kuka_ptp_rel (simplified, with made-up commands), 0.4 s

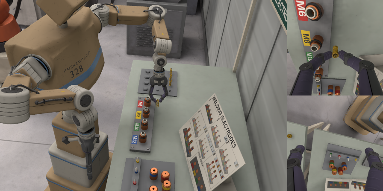R joints 131 51 -130 126 -70 16 39, 318 -343 275, 0 0 -100, -50 87 0, 126, tips 0 -74 146, 0 74 147. L joints 83 44 -104 107 -61 -10 -4, 375 243 123, 10 -19 -98, 90 44 1, 10, tips 0 14 146, 0 -12 147. Torso joints 655. Base. Camera 758 -942 1245, -27 70 -66, 92 39 4

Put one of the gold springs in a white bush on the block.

L: PTP_REL {A1 -2.66, A2 -11.97, A3 3.67, A4 -0.02, A5 0.96, A6 -5.30, A7 10.18}
L: GRIP(0.0)
